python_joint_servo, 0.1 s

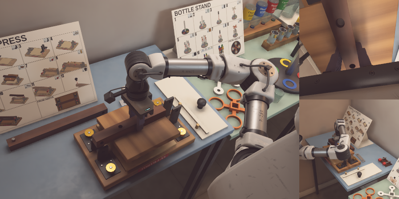R joints 51 99 -80 120 -71 97 -23, 615 69 910, -12 -1 -99, 99 6 -12, 32. Torso joints 557. Base. Camera 145 398 1666, 53 -41 -74, -50 -86 12
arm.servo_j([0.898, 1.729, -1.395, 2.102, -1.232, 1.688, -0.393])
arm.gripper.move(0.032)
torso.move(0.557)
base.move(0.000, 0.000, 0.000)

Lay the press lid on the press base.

arm.servo_j([0.896, 1.728, -1.396, 2.102, -1.233, 1.687, -0.393])
arm.gripper.move(0.001)
